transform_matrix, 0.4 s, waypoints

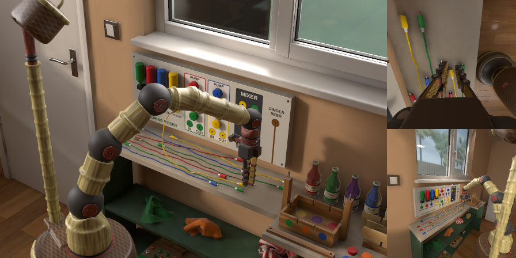R 681 -92 44, 1 1 -100, -92 -38 -1, 20. Base. Camera -512 -1530 1346, 47 73 -50, 84 -54 0
matrix: 0.384 -0.923 0.006 0.681 -0.923 -0.384 0.006 -0.092 -0.003 -0.008 -1.000 0.044; gripper: 0.020
base: 0.000 0.000 0.000

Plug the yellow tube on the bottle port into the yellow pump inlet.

matrix: 0.524 -0.851 0.011 0.666 -0.851 -0.524 0.001 -0.061 0.005 -0.010 -1.000 0.034
